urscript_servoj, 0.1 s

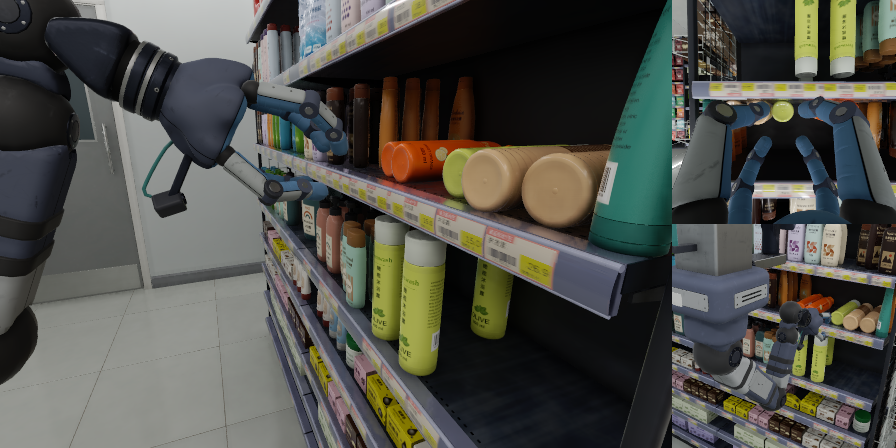R joints 0 37 130 0 -104 -45, 548 -1 1213, 89 0 -46, 32 71 63, 50, tips 0 -33 147, 33 0 147, 0 33 147, -33 0 146. Torso joints 397. Base. Camera 438 -350 1252, 34 90 -28, 94 -35 -1
servoj([0.0015, 0.6465, 2.2726, -0.0021, -1.8213, -0.7847])
rq_move(170)
set_thumb([0.000, -0.033, 0.147])
set_index([0.033, 0.000, 0.147])
set_middle([0.000, 0.033, 0.147])
set_ring([-0.033, 0.000, 0.146])
set_torso([0.397])
set_base([0.000, 0.000, 0.0000])

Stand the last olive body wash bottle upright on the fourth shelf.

servoj([0.0028, 0.7453, 2.1074, 0.0080, -1.8247, -0.7926])
rq_move(169)
set_thumb([0.000, -0.033, 0.146])
set_middle([0.000, 0.034, 0.147])
set_ring([-0.034, 0.000, 0.147])
